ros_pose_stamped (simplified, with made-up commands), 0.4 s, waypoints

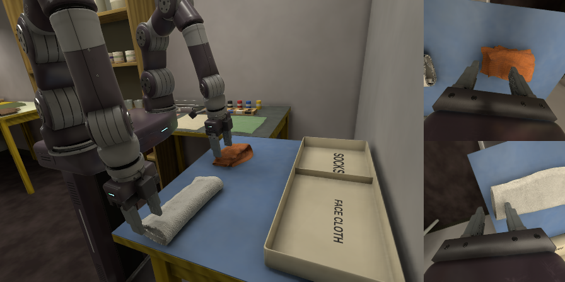R 320 -249 861, 1 14 -99, 10 98 14, 45. L 330 150 864, 2 15 -99, 13 98 15, 67. Base. Camera 657 -560 1188, -43 83 -35, 90 43 -9
right_pose: {position: {x: 0.3204, y: -0.2494, z: 0.8611}, orientation: {x: 0.050, y: 0.996, z: 0.071, w: 0.000}}
right_gripper: {position: 0.0454}
left_pose: {position: {x: 0.3300, y: 0.1500, z: 0.8637}, orientation: {x: 0.068, y: 0.995, z: 0.077, w: 0.005}}
left_gripper: {position: 0.0667}
base: {forward: 0.0000, left: 0.0000, turn_left: 0.000}

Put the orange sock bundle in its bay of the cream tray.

right_pose: {position: {x: 0.3203, y: -0.2494, z: 0.8612}, orientation: {x: 0.050, y: 0.996, z: 0.071, w: 0.001}}
left_pose: {position: {x: 0.3300, y: 0.1514, z: 0.8237}, orientation: {x: 0.068, y: 0.995, z: 0.078, w: 0.005}}
left_gripper: {position: 0.0712}
